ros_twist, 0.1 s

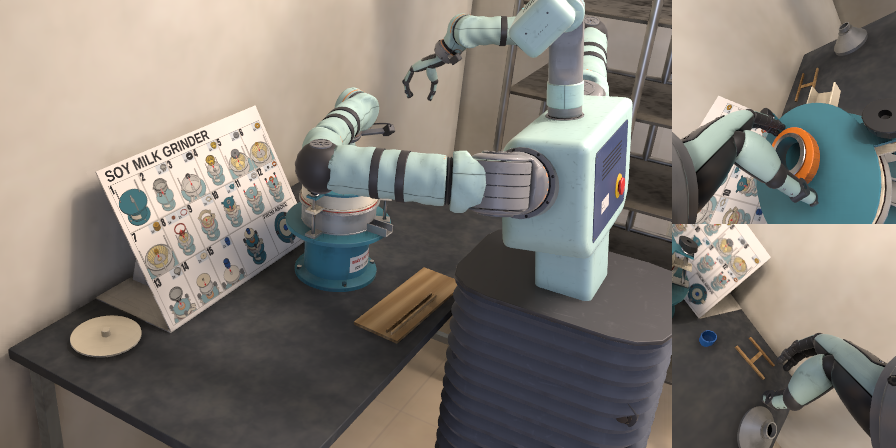R 524 -392 340, 0 0 -100, 99 16 0, 39, tips 12 13 104, 20 65 105, 5 65 106. L 525 -9 261, -1 1 -100, -80 61 2, 81, tips 12 11 103, 20 -88 104, 6 -89 105. Base. Camera -294 1413 978, 45 -77 -46, -85 -52 5

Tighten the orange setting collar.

right_twist: {linear: {x: 0.000, y: 0.000, z: 0.000}, angular: {x: 0.00, y: 0.00, z: 0.00}}
right_gripper: {position: 0.039}
right_thumb: {thumb_x: 0.000, thumb_y: 0.000, thumb_z: 0.000}
right_index: {index_x: 0.000, index_y: 0.000, index_z: 0.000}
right_middle: {middle_x: 0.000, middle_y: 0.000, middle_z: 0.000}
left_twist: {linear: {x: 0.002, y: 0.004, z: -0.001}, angular: {x: -0.03, y: 0.01, z: 2.20}}
left_gripper: {position: 0.079}
left_thumb: {thumb_x: 0.000, thumb_y: -0.082, thumb_z: 0.020}
left_index: {index_x: 0.000, index_y: 0.052, index_z: 0.011}
left_middle: {middle_x: 0.000, middle_y: 0.037, middle_z: 0.001}
cmd_vel: {linear: {x: 0.000, y: 0.000}, angular: {z: 0.00}}
